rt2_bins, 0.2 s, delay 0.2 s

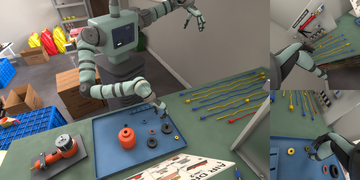R 557 -171 40, 0 0 -100, 94 34 0, 25, tips 13 21 104, 20 58 105, 5 58 105. L 455 234 362, 0 0 -100, -100 0 0, 81, tips 13 10 103, 18 -89 104, 3 -90 105. Base. Camera 846 -544 609, -61 47 -64, 67 73 -10

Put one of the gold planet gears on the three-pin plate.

0 129 132 119 128 128 128 177 128 128 128 128 128 128 128 128 128 128 128 128 128 128 128 0 128 128 128 128 128 128 128 128 128 128 128 128
